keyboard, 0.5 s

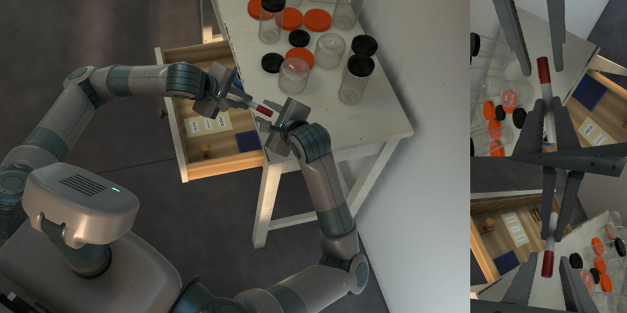R 107 1054 745, -31 60 73, 41 -61 68, 36. L 55 1066 788, 56 75 34, -41 61 -68, 16. Camera 2012, 2 87 50, 100 -3 0

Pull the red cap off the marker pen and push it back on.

R> a1 f7 w7 L> x15
